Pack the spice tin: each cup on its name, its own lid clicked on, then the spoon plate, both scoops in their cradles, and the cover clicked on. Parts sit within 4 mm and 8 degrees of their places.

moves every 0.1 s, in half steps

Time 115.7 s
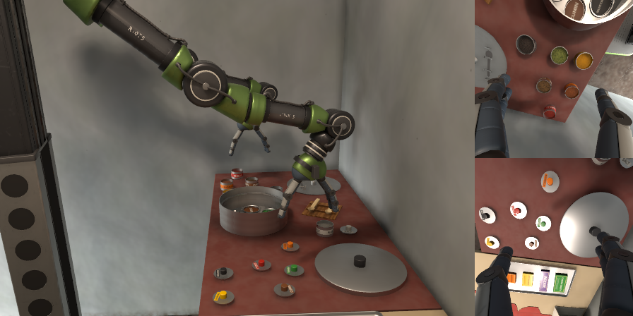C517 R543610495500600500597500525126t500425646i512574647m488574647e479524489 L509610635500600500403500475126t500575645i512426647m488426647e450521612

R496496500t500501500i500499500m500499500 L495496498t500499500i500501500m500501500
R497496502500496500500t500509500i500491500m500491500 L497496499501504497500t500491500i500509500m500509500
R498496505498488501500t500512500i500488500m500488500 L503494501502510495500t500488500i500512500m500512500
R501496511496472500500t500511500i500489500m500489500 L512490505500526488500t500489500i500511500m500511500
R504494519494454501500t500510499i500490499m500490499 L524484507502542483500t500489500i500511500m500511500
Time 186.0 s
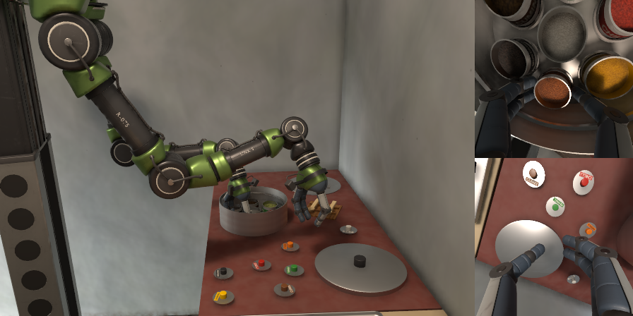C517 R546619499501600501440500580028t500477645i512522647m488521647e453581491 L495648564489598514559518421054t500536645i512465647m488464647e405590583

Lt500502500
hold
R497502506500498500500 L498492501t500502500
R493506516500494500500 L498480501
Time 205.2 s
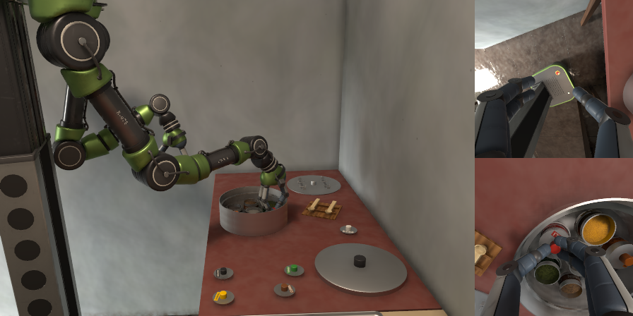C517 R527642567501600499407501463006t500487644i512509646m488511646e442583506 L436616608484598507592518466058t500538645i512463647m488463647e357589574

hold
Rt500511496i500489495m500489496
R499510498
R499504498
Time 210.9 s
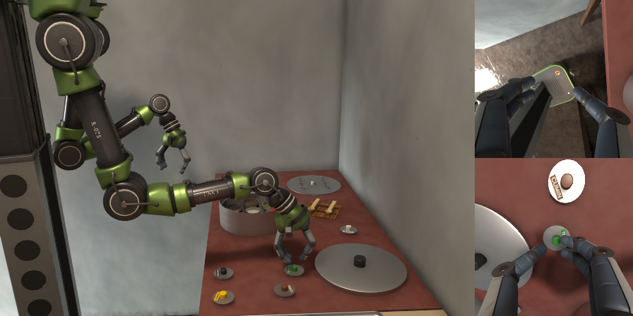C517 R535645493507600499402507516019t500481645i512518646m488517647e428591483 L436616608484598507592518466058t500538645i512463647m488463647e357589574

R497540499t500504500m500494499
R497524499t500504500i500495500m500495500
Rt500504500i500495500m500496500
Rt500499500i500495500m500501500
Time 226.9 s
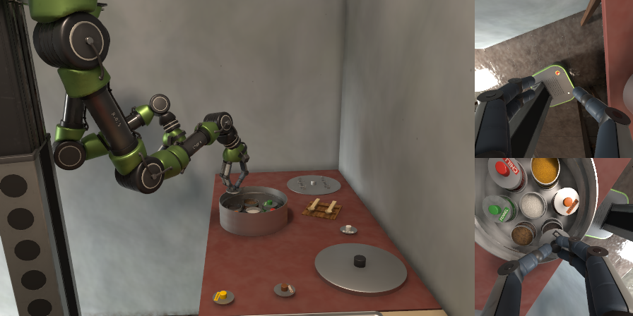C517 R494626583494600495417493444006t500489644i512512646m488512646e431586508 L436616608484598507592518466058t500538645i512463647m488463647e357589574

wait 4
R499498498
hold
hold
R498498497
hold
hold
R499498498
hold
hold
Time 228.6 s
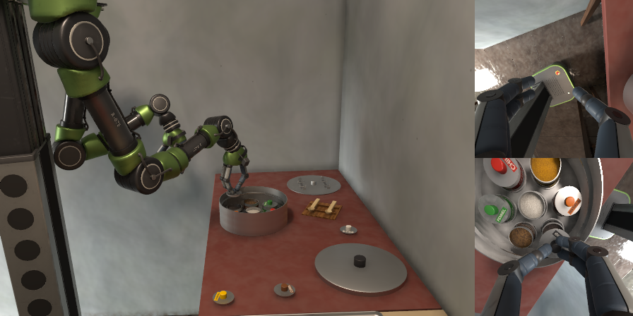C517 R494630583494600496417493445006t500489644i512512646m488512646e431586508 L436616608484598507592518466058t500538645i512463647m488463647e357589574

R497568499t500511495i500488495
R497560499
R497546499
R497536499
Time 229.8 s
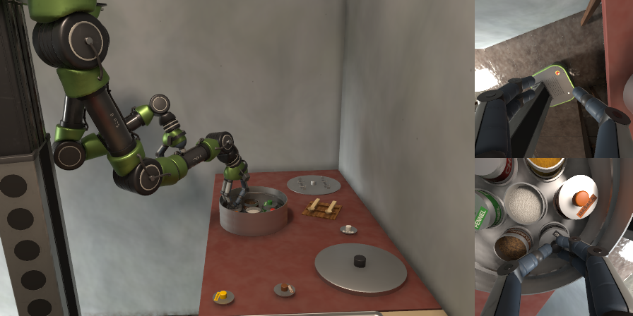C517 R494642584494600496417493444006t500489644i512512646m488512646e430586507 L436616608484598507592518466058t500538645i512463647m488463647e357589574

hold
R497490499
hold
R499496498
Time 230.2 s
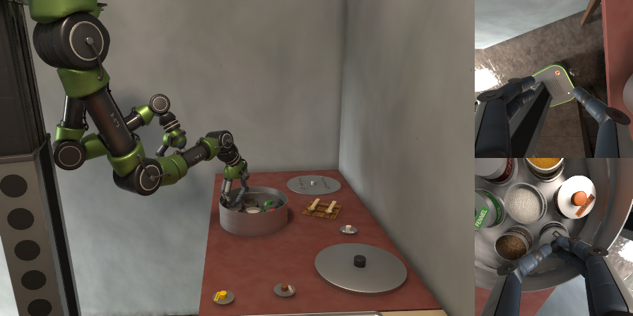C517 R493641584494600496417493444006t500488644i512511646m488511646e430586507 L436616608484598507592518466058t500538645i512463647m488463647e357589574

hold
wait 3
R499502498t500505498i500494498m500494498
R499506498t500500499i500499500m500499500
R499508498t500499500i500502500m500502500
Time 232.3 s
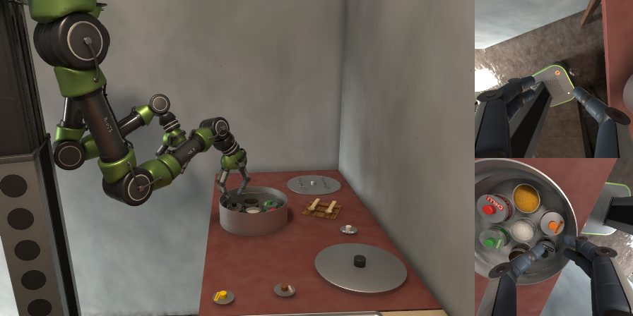C517 R493627566495600498408495461028t500477645i512521646m488521647e424590497 L436616608484598507592518466058t500538645i512463647m488463647e357589574

R489498348499544498500
R489500348499546498500
R488500347499548498500
R488500347499550498500
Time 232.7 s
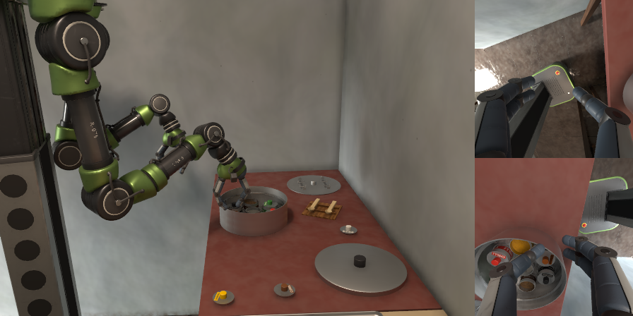C517 R491626542495600500401495485027t500477645i512521646m488521647e414593484 L436616608484598507592518466058t500538645i512463647m488463647e357589574

R489500348499554498500
R489502348498556497500
R489502348496560497500
R489502348496562497500
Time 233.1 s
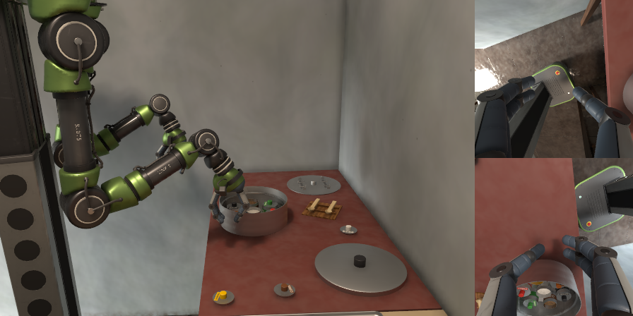C517 R490626517497600502401497515027t500477645i512521646m488521647e403593476 L436616608484598507592518466058t500538645i512463647m488463647e357589574

R489500348497564499500
R489500348496566497500
R487502349496570497500
R487506349496572497500
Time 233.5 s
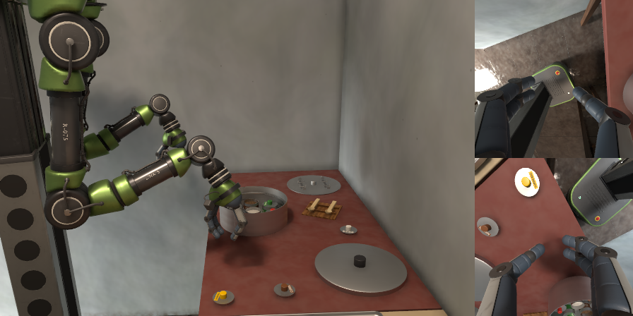C517 R488626493498600502413497550027t500477645i512521646m488522647e394591475 L436616608484598507592518466058t500538645i512463647m488463647e357589574

R488512351496572497500
R491532365497566499500
R491560390496556500500
R494576423496540500500
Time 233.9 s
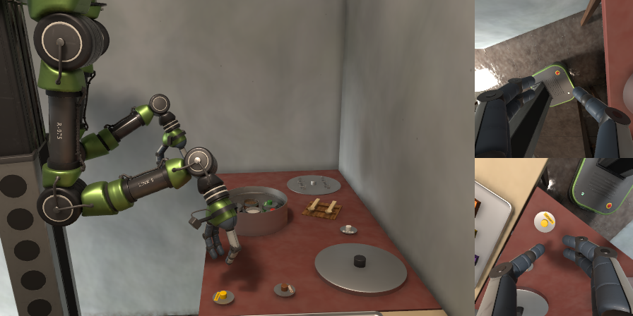C517 R487631471499600502438498578027t500477645i512521646m488522647e392591479 L436616608484598507592518466058t500538645i512463647m488463647e357589574

R496572456
R497552479497510499500
hold
hold
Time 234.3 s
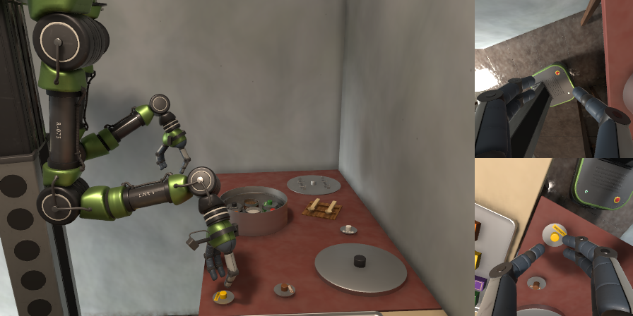C517 R486640465500600501446499584027t500477645i512521646m488522647e391591480 L436616608484598507592518466058t500538645i512463647m488463647e357589574

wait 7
R498500501
hold
hold
hold
R500510500
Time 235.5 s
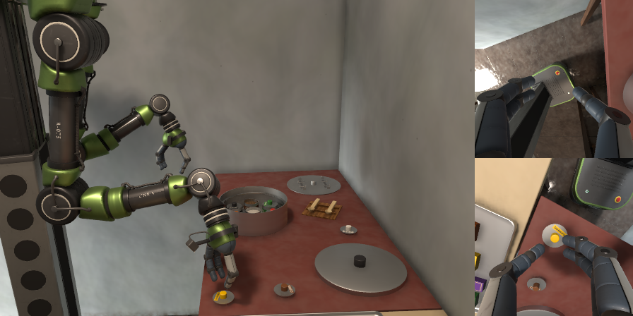C517 R486641465500600500446500584027t500477645i512521646m488522647e391591480 L436616608484598507592518466058t500538645i512463647m488463647e357589574

R498520501t500504500i500496500m500496500
R498538501t500505500i500495500m500495500
R498548501499500498500t500505500m500495500
R498548501t500505500i500495500m500495500
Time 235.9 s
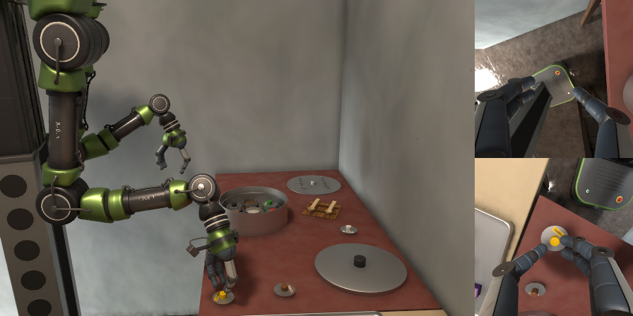C517 R486646465500600500446500584019t500482645i512517646m488517647e391591480 L436616608484598507592518466058t500538645i512463647m488463647e357589574

R498540501t500505500i500495500m500495500
R498524501t500505500i500495500m500495500
Rt500505500i500495500m500495500
Rt500501500i500499500m500499500
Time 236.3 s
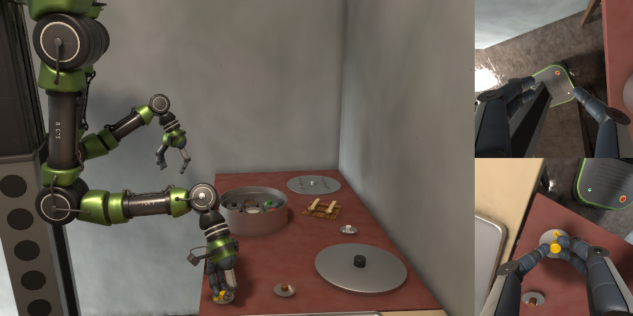C517 R486651465500600500446500584010t500486646i512513647m488513647e390591479 L436616608484598507592518466058t500538645i512463647m488463647e357589574

Rt500505498i500496498m500496498
Rt500511495i500492496m500492496
Rt500515493i500489495m500489495
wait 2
R500488500
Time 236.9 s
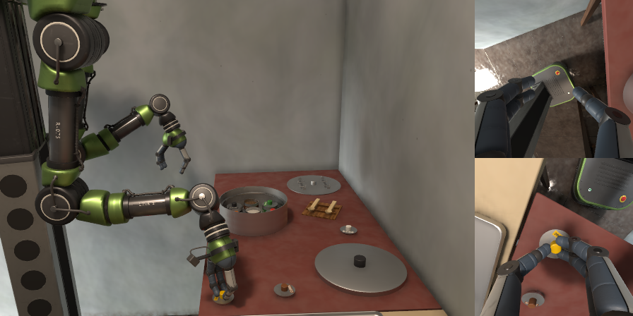C517 R486651465500600500446500584007t500488644i512511646m488511646e390591479 L436616608484598507592518466058t500538645i512463647m488463647e357589574

R500470500
R502434503500502500500
R503404514500500500500
R509386536500494500500
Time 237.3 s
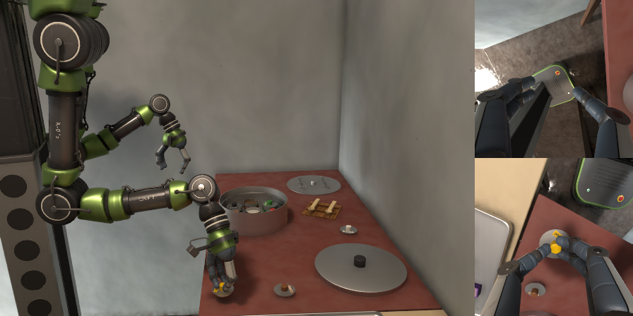C517 R487643466500600500447500585007t500488644i512512646m488511646e391591479 L436616608484598507592518466058t500538645i512463647m488463647e357589574

R515386560500486500500
R526408591501476502500
R532434615501468502500
R536464631501462502500
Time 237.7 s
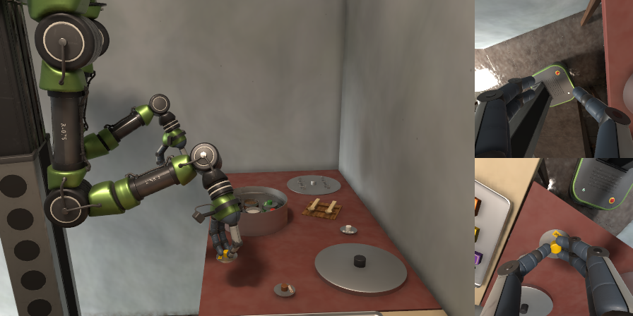C517 R490627478500600500438501578007t500488644i512512646m488511646e397592477 L436616608484598507592518466058t500538645i512463647m488463647e357589574

R539482639501462502500
R540496641501464502500
R539500643503466501500
R539502643502468499500
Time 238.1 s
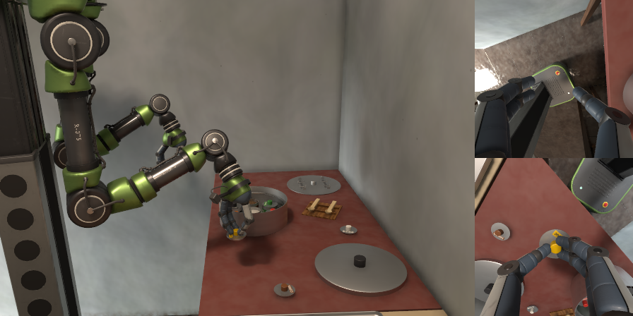C517 R497625501500600499423500564007t500488644i512512646m488511646e407593479 L436616608484598507592518466058t500538645i512463647m488463647e357589574

R539502643502470499500
R539502643502474499500
R539502643503476501500
R539500643503478501500
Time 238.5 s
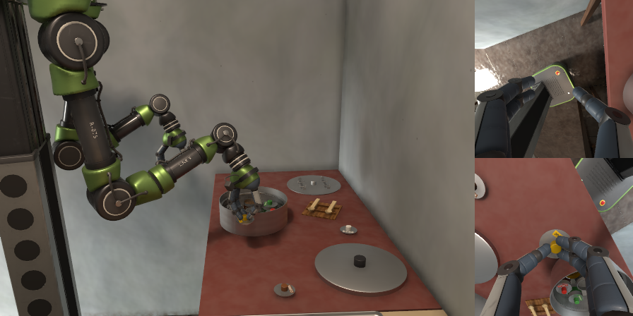C517 R503625524500600499414500551007t500488644i512512646m488511646e419592486 L436616608484598507592518466058t500538645i512463647m488463647e357589574

R541500642503480501500
R537500635502484499500
R533500626502486499500
R525498598
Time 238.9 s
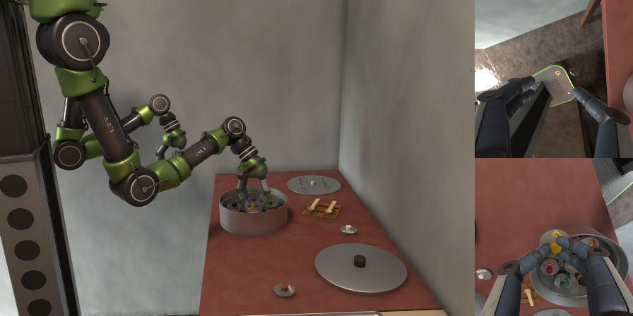C517 R510626547499600499409500542007t500488644i512512646m488511646e431588498 L436616608484598507592518466058t500538645i512463647m488463647e357589574

R517498568502494499500
R509498536502496499500
hold
hold
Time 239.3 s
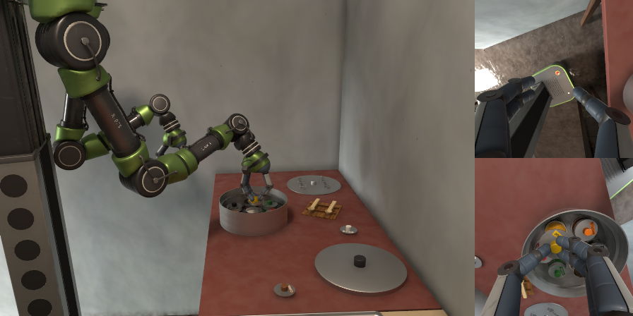C517 R512625556500600500408500539007t500488644i512512646m488511646e435586504 L436616608484598507592518466058t500538645i512463647m488463647e357589574

hold
hold
hold
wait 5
R497508499498500501500
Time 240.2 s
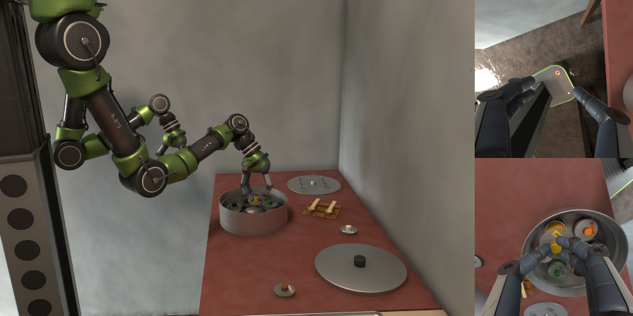C517 R512626556500600500408500539007t500488644i512512646m488511646e435586504 L436616608484598507592518466058t500538645i512463647m488463647e357589574

R497522499495500503500
R497546502
R497564502495500503500
R498568501
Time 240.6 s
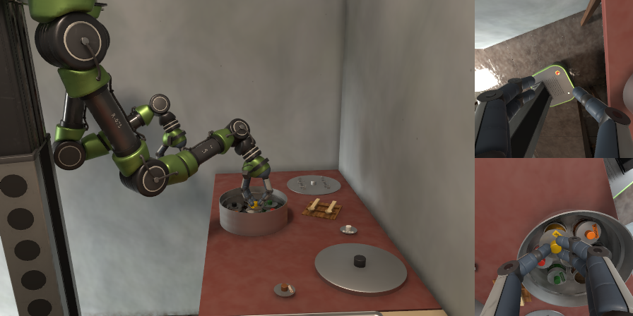C517 R512632556498600498408499539007t500488644i512512646m488511646e435586505 L436616608484598507592518466058t500538645i512463647m488463647e357589574

R497560499
R499544498
R498534497
R499530498
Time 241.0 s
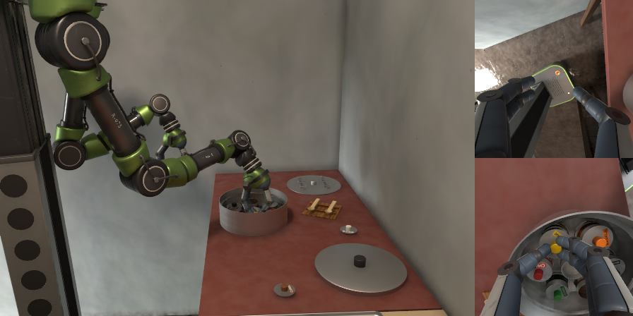C517 R512640556498600497408499539007t500488644i512512646m488511646e435586505 L436616608484598507592518466058t500538645i512463647m488463647e357589574

R499528498
R497520499
hold
R496510497
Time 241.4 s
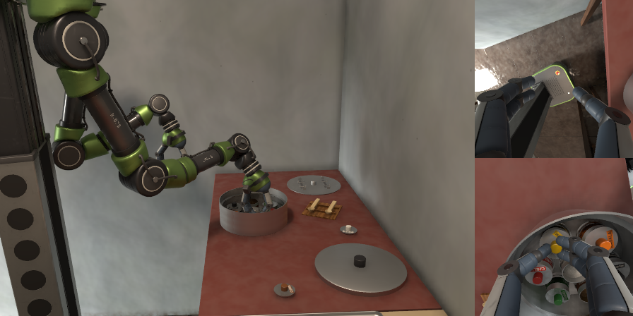C517 R512642556499600497408500539006t500489644i512512646m488511645e435586505 L436616608484598507592518466058t500538645i512463647m488463647e357588574

R497502499
R497496499
R497490499
R496488497
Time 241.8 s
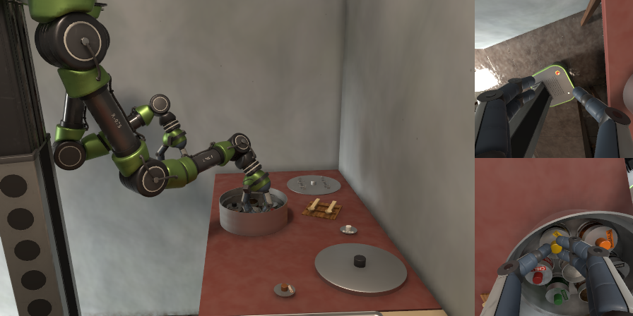C517 R512642556498600497408499539006t500489644i512512646m488512646e435586504 L436616608484598507592518466058t500538645i512463647m488463647e357589574

hold
Rt500512495i500489495
hold
hold
